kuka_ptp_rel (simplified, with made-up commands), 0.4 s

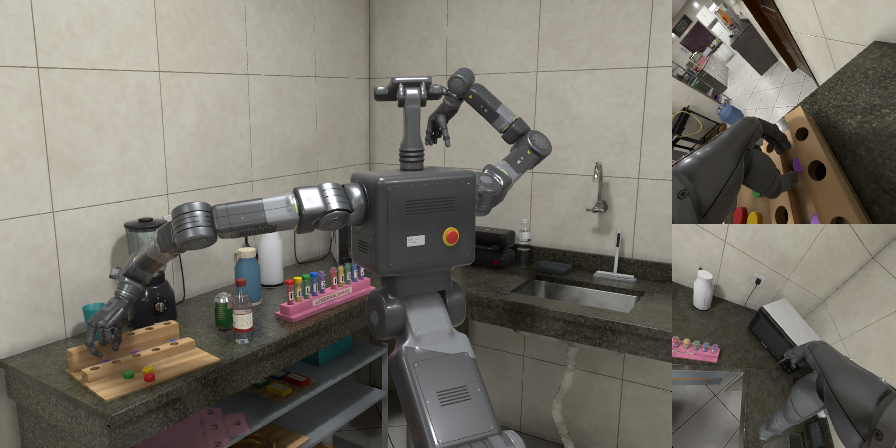R joints 126 63 -72 102 -88 106 -142, 391 -327 540, 0 0 -100, 100 0 0, 96, tips 15 -12 123, 21 106 124, 4 106 125, -13 107 122, -28 104 102. L joints 47 87 -77 70 60 -70 114, 254 758 57, 0 0 -100, 44 -90 0, 33, tips 15 -23 124, 24 -71 125, 7 -71 125, -10 -40 66, -21 -39 60. Torso joints 329. Base. Camera -1383 805 681, 90 -39 -19, -40 -92 -1

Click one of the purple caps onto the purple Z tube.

L: PTP_REL {A1 -0.10, A2 -0.27, A3 -0.02, A4 0.05, A5 -0.15, A6 -0.04, A7 0.36}
